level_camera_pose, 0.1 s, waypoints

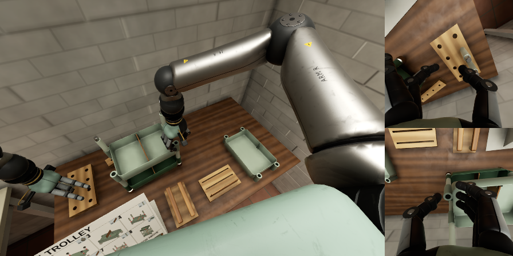R -63 539 344, -1 100 1, -86 0 -51, 28, tips 0 -24 145, 23 22 146, 0 22 147, -23 22 147. L -539 653 180, 1 100 0, -99 1 14, 38, tips 0 29 145, 23 -102 129, 0 -27 146, -23 -101 131. Base. Camera 830, 0 79 62, 100 0 0
R484635336499600501414500449028t500500500i500500500m500500500r500500500 L365663295501600500401501514038t500500500i500500500m500500500r500500500 B500500500

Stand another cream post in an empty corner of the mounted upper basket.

R484635336499600501414500449029t500499500 L356668296504600500401504511039t500501499i500501501m500499500r500497497 B500499500
